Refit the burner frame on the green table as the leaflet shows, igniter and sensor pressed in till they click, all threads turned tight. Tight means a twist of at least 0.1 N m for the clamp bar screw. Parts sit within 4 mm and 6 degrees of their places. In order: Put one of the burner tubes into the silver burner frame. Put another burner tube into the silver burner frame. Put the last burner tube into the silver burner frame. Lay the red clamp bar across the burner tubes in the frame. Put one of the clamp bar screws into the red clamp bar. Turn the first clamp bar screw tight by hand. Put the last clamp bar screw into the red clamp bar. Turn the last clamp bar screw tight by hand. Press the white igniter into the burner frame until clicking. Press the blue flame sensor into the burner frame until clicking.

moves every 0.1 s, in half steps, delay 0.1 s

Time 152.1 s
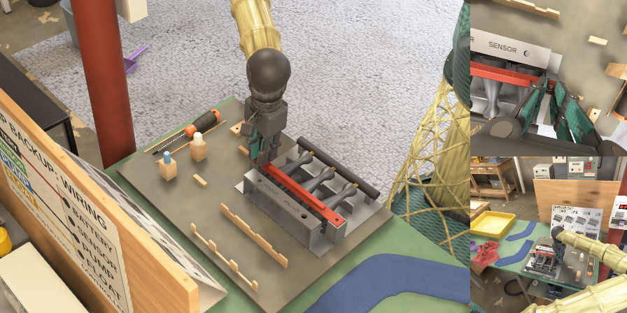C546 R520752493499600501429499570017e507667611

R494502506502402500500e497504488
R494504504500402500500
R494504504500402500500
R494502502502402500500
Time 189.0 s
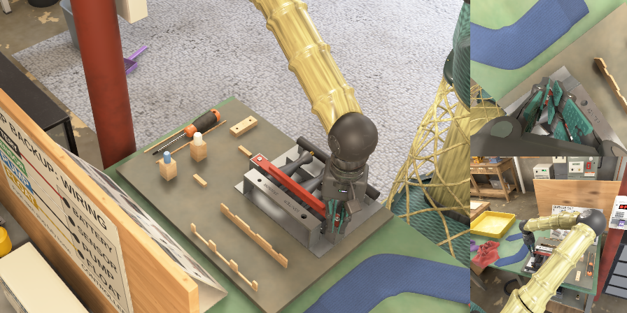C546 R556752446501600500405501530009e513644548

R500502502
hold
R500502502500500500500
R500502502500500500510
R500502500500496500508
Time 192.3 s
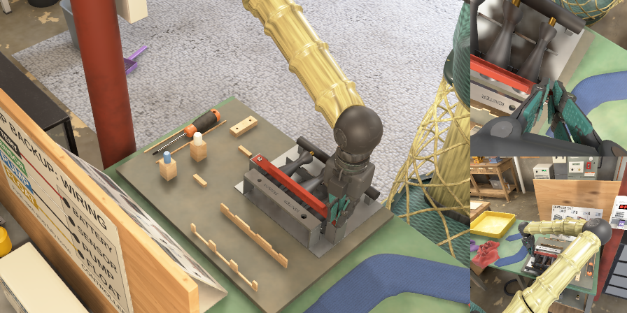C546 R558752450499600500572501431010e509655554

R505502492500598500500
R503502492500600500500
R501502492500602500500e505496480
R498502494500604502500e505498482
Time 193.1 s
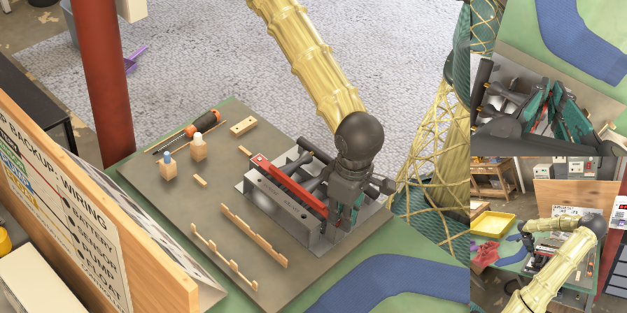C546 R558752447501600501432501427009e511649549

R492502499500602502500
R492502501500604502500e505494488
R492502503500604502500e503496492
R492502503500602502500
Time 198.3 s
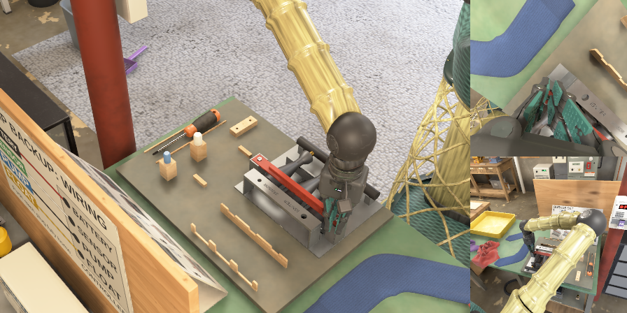C546 R555752446501600500410501544009e513644549

hold
R502502502500498500510
R502502502500488500508
R504502500500452500500
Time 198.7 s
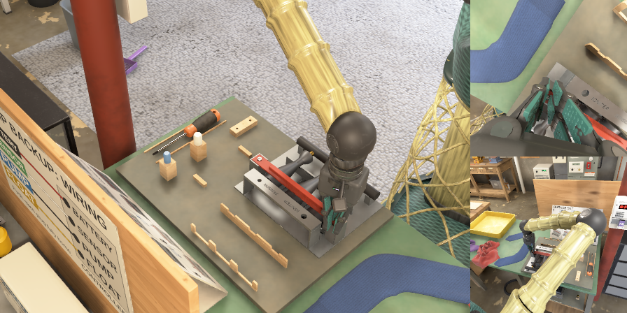C546 R555752446501600500412501548014e513644549

R508502499500416500500
R510502499500400500500
R512502501500396500500
R510502505500398500500e495524492
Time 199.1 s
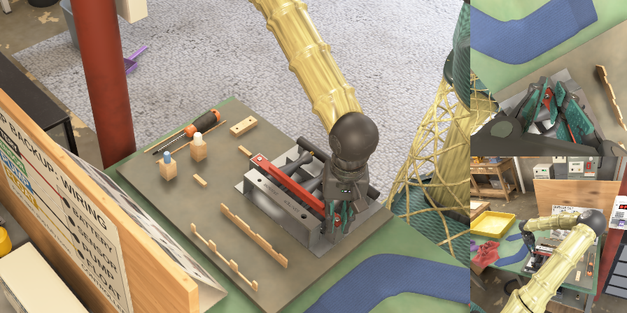C546 R557752446501600500400501496017e513646549

R510502505500398500500e492528493
R510502505500398498500
R508502507500398498500
R505502508500398500500
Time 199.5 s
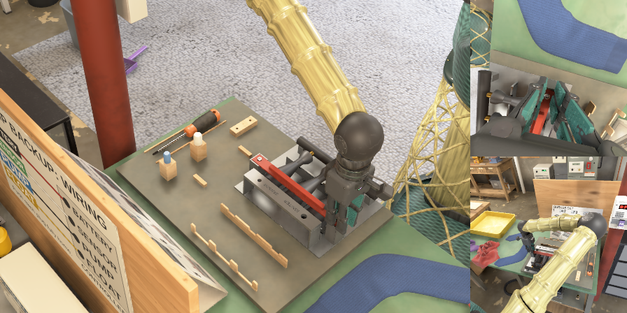C546 R558752447500600501432501426017e511650549

R505502510500398500500
R505502508500398498500
R503502510500398498500e492524505
R499502510500398500500
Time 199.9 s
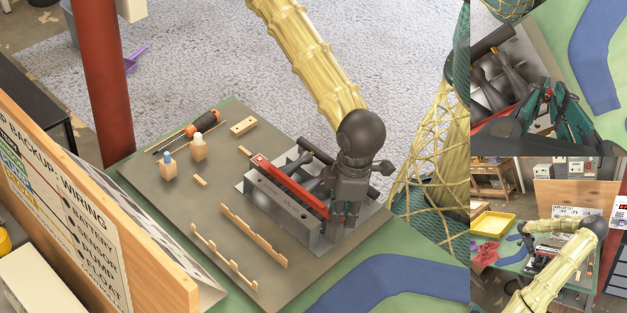C546 R559752448499600501505501400017e510652551

R497502510500400500500
R497502508500402498500
R495502508500402498500
R494502506500402500500e496520498
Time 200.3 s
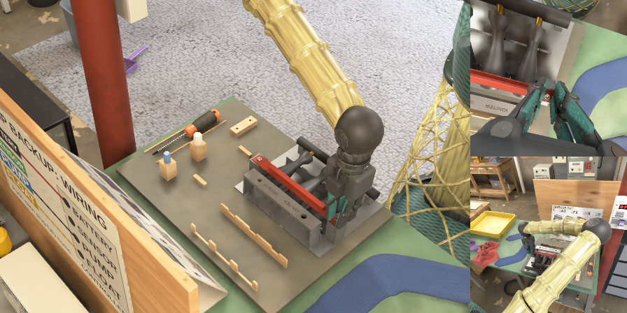C546 R558752450499600500573500432017e509655554

R494502504500414500483
R498502502500452500500
hold
hold
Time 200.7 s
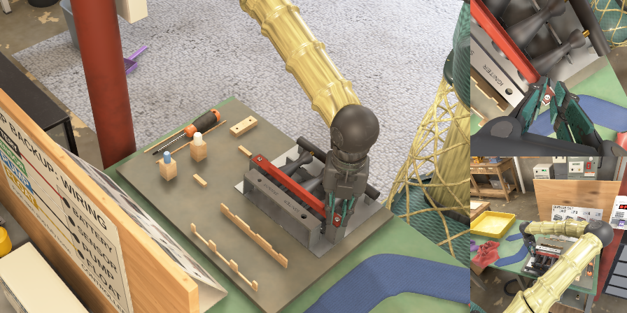C546 R557752451500600500599500484017e508657556

hold
hold
hold
hold
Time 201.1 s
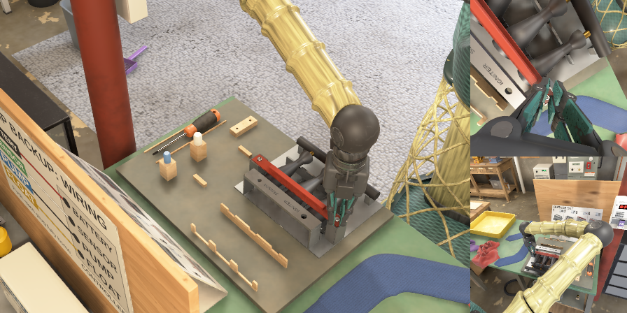C546 R557752451500600500599500484010e508657556

R502502500500512502500
R504502500500550502500
R508502499500584500500
R508502497500598500500
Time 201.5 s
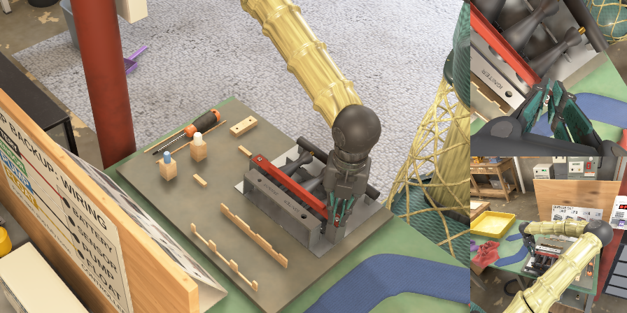C546 R557752451499600500595501467010e508656555

R506502494500600500500e506498478
R506502494500598500500
R504502494500598500500
R503502492500600500500
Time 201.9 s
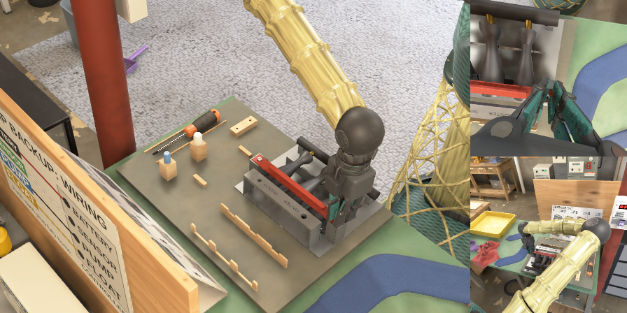C546 R559752450499600500547500412010e509654553

R501502492500600500500e505498480
R499502492500602502500e505498480
R496502494500604502500
R496502494500604500500
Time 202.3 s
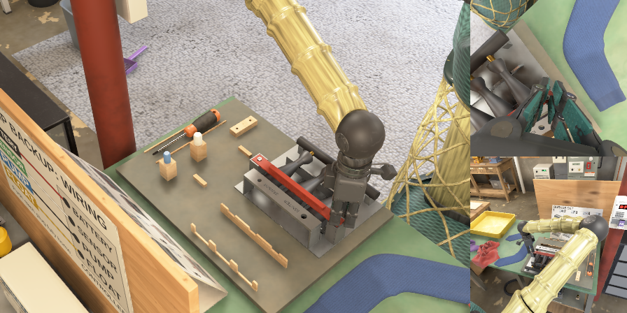C546 R559752448500600501472501404010e510652550

R494502496500602500500
R494502496500602502500
R492502497500602502500e505494486
R492502499500604502500e505494488
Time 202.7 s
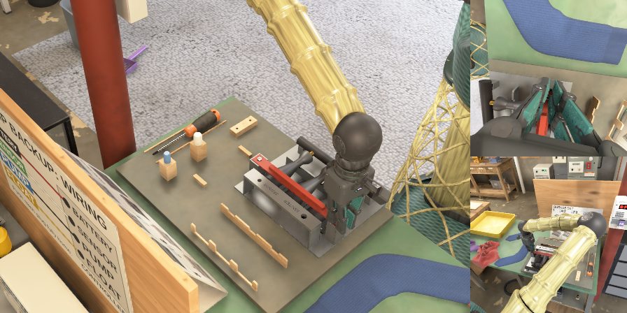C546 R558752446501600501412501453010e512648549

R492502501500602502500e505492490
R492502503500602502500
R494502504500586502500
R498502504500546502500
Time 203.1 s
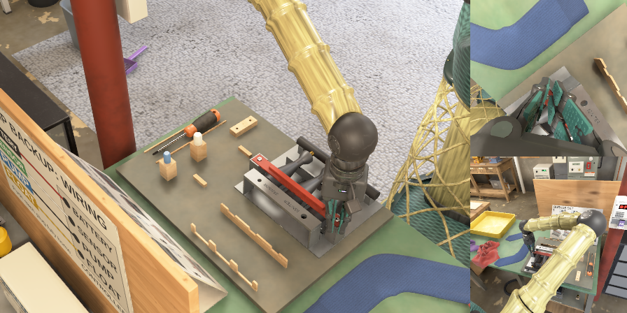C546 R556752446501600500405501530010e513645549

hold
hold
R502502502500496500510
R502502502500488500507
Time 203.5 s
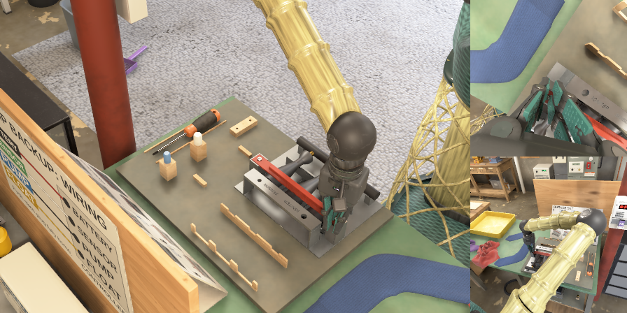C546 R555752446500600500413501549010e513644549

R504502500500452500500
R508502499500416500500
R510502499500400500500
R512502501500396500500
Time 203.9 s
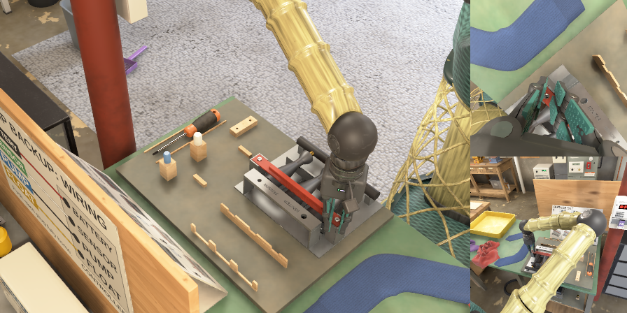C546 R556752446500600500401500516017e513645549

R512502503500398500500e492528493
R510502505500398498500
R508502507500398498500
R508502507500398500500
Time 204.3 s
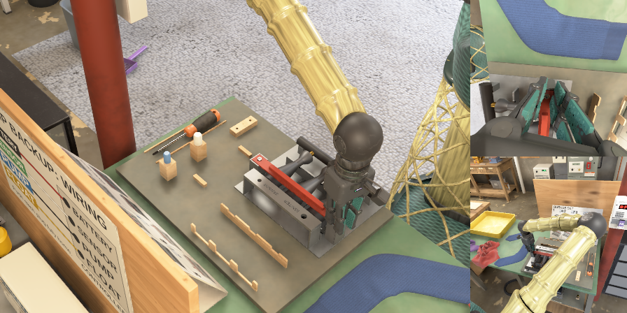C546 R558752447500600501419501441017e511649549

R507502509500398500500
R505502508500398498500
R503502508500398498500
R501502510500398498500e492526503
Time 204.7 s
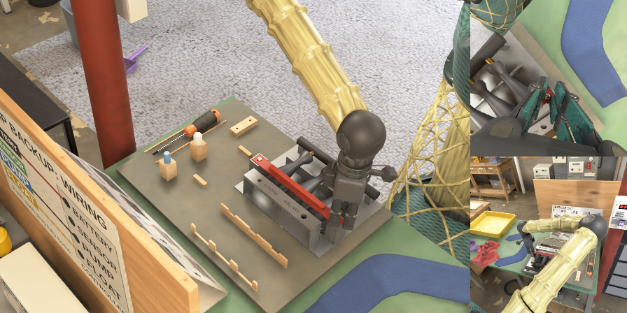C546 R559752448499600501485501401017e511651550

R501502510500398500500
R497502510500400500500
R497502508500402498500
R495502508500402498500
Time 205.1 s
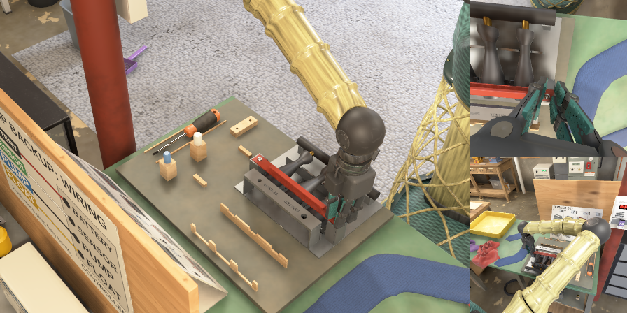C546 R558752450499600500559501419017e509655553

R494502506500402500500
R496502504500414500483
R498502502500452500500e498514494
hold
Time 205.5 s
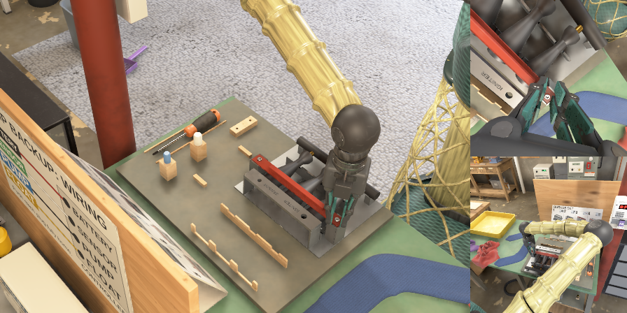C546 R557752451500600499598500478015e508656555

hold
R502502500500512502500
R506502500500550502500
R508502499500586500500
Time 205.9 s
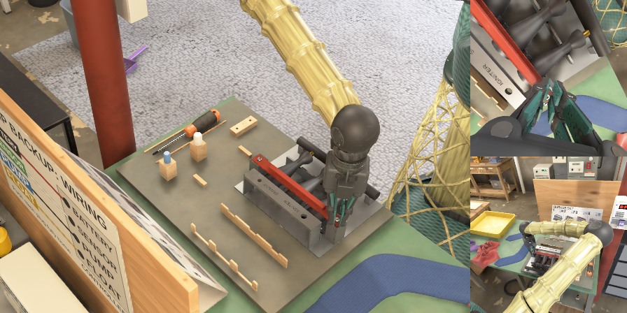C546 R557752451499600499598501481009e508657556

R508502497500598500500
R506502496500598500500e506500478
R506502494500598500500
R504502494500598500500
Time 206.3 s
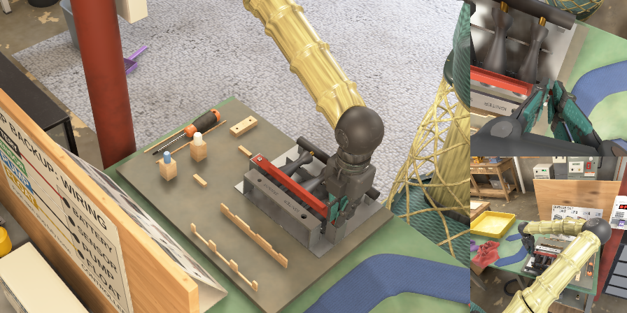C546 R559752450499600500563501422009e509655553

R503502492500600500500
R501502492500602500500
R501502492500602500500e503498484
R498502494500604500500e503500484
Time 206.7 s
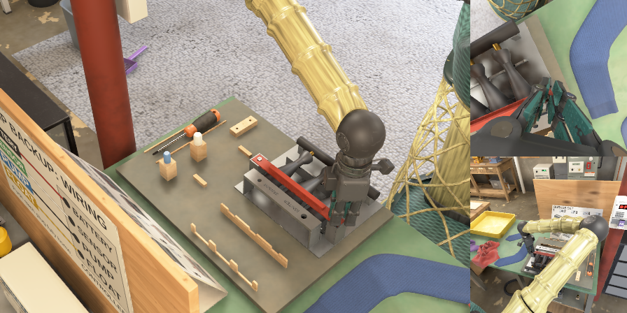C546 R559752448500600501491501400010e510652550

R496502494500604500500
R496502494498604502500
R494502496498604502500
R492502497500602500500
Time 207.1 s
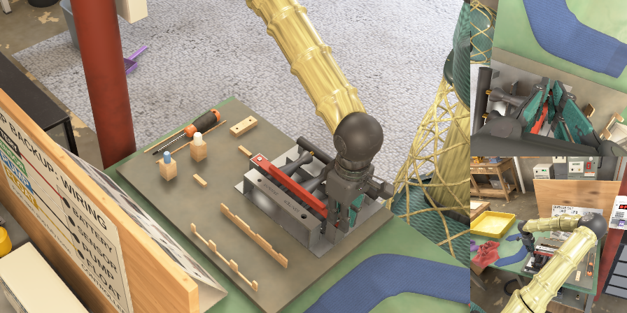C546 R558752447500600501423501437010e512649549

R492502499500602500500e505496488
R492502501500604502500e505496490
R492502503500604502500e507492488
R494502504500586502500e505492490
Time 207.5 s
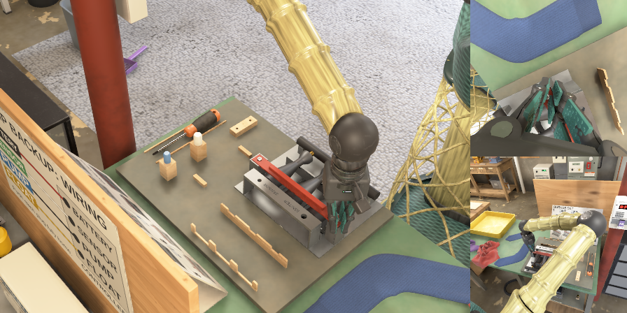C546 R556752446501600500401501511010e512646549

R498502502500546502500
R500502502500514502500
hold
hold
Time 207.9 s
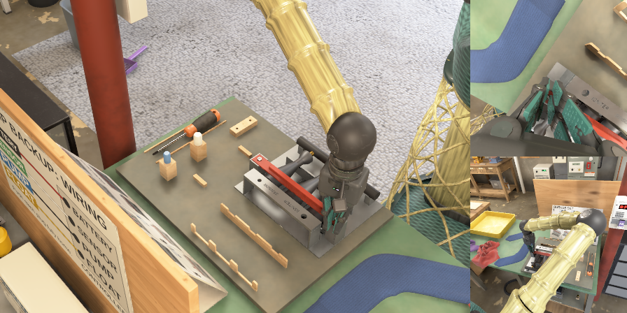C546 R555752446501600500413500549009e513644549

R502502502500500500511
hold
hold
hold
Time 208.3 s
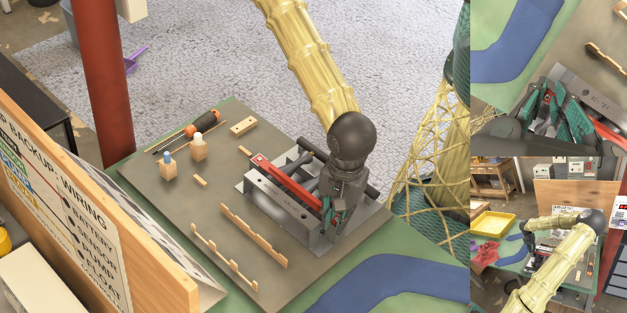C546 R555752446501600500413500549020e513644549

R500494502
R496470506
R487456513498500502516
R474466526494502506500
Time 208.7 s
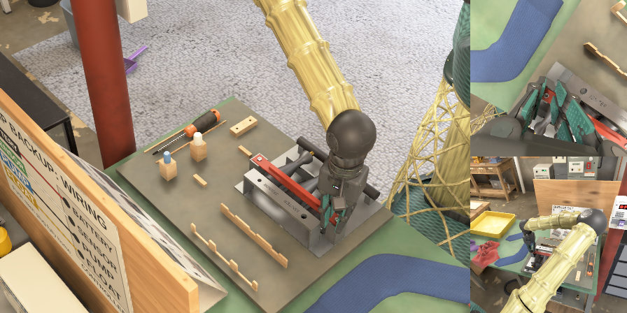C546 R555749447501600500413500549020e513643550

R455482541491506507500
R434492555489508509500
R423496566487510511500
R421496570487510511500
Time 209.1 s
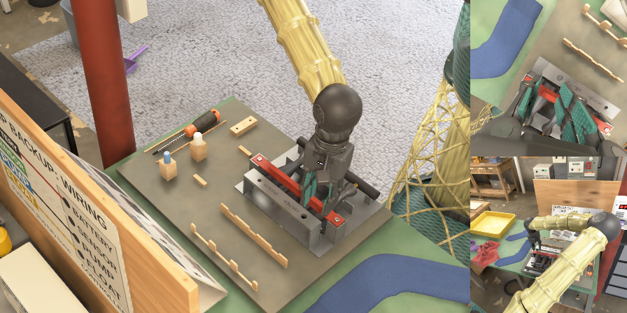C546 R545744455495600494415499553036e511642566

R421494568487510511500e486536603
R421494566487510511500e490544604
R421496568487510513500
R421496568487510513500
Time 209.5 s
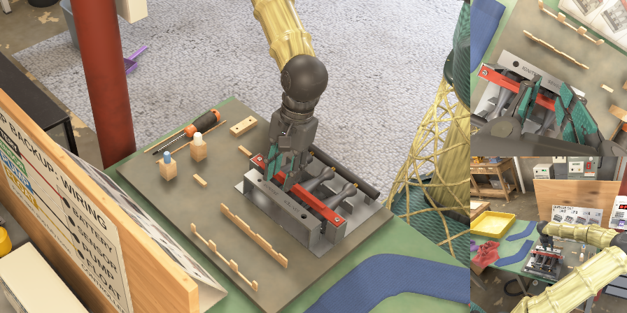C546 R526742470487598484419499559036e508650592

R421494568487510513500
R421494568487512511500
R421496568487512511500
R419496568487510513500
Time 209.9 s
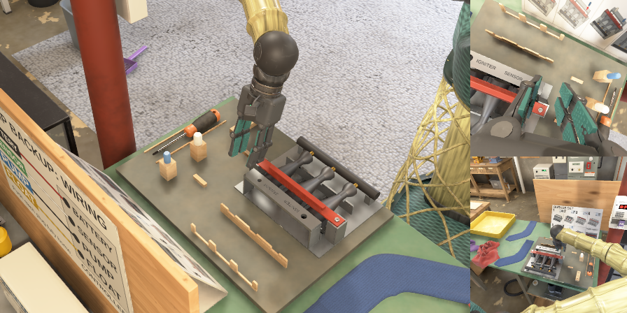C546 R509741485477594475425499566036e510663618

R421496568487510513500
R421494570487510513500
R427498563489510513500
R447510544491508509500
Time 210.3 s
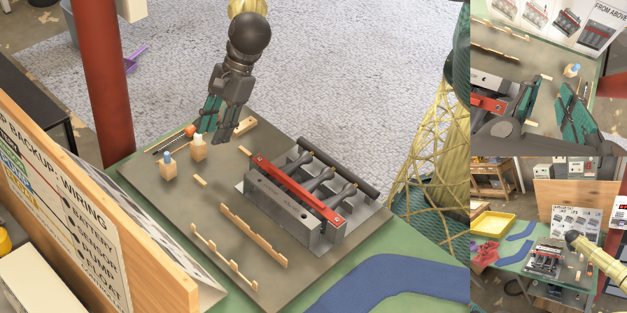C546 R491740500467589468430500571036e516683641

R468516526496504506500
R487510513498502504500
R498502506
hold
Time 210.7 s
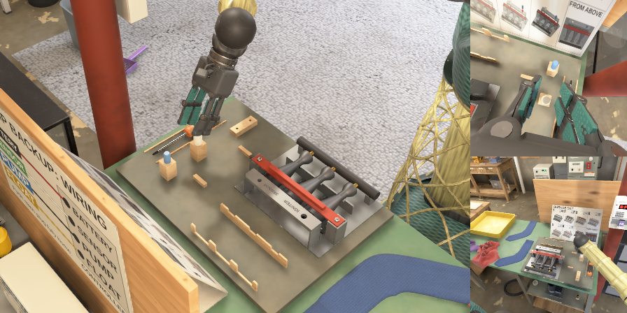C546 R482743507462586465432500574036e521693648

hold
R502528502
R502554504
R502548504
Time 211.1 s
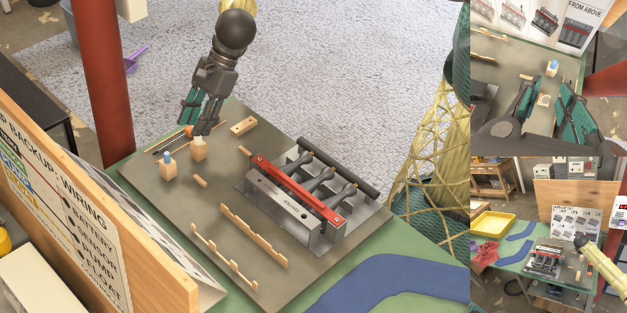C546 R482745507462585465433500574036e521694648

R502528502
R502512502
R502502502
hold
